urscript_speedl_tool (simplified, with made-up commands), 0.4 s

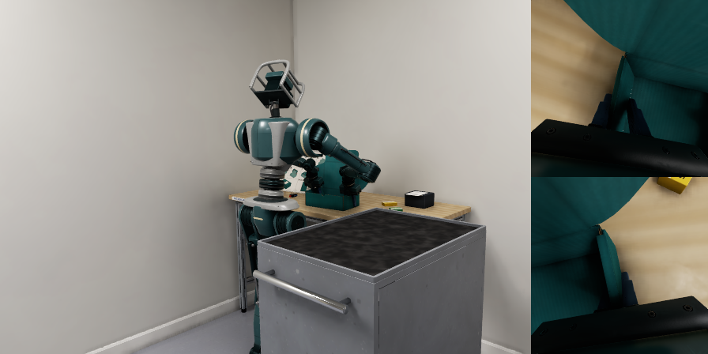R 477 511 2349, 23 94 26, 74 0 -67, 9. L 295 487 2507, 25 92 29, 75 1 -67, 28. Base. Camera 533, 0 14 99, 100 3 0

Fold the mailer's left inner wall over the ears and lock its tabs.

right: speedl(in_tool([0.000, 0.000, 0.000, 0.00, 0.00, 0.00]), a=5)
right: rq_move(255)
left: speedl(in_tool([-0.004, -0.024, 0.025, 0.11, -0.01, 0.04]), a=5)
left: rq_move(209)
set_base([0.000, -0.001, -0.002])
